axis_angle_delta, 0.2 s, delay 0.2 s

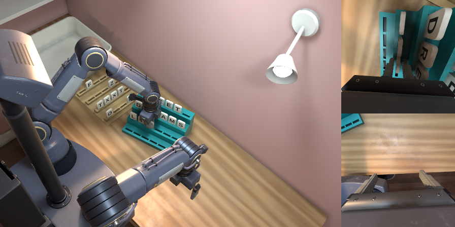R 261 -321 281, 0 0 -100, 0 -100 0, 110. L 474 20 86, 0 0 -100, 97 24 0, 21. Base. Camera -168 -573 1342, 48 36 -80, 66 -75 6

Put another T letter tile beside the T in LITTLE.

right position: 0.0 0.0 0.0
left position: -0.1 0.2 2.0; rotation: -0.51 -0.84 0.20 0.1
base: 0.0 0.0 0.0
